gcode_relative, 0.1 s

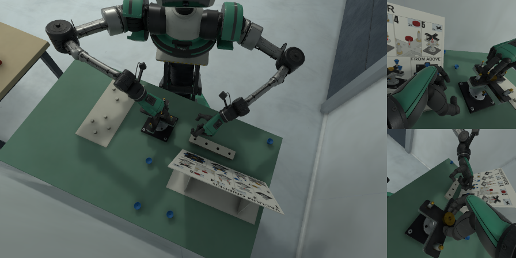R 425 -81 148, 1 -2 -100, 28 96 -2, 38, tips 15 20 125, 24 73 125, 7 73 125, -10 41 59, -21 39 53. L 459 81 126, -24 -73 -64, -95 32 0, 24, tips 16 -20 107, 17 -74 107, 7 -44 74, -9 -40 66, -21 -39 59. Base. Camera 839 39 1004, -38 5 -92, -6 100 8

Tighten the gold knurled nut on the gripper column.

T1 G91 G1 X0.1 Y0.3 Z0.2 A0.2 B0.0 C11.8 S37.7
T1 M100 (ring) 0.0 -0.3 2.3
T1 M100 (little) -0.2 -0.1 1.5
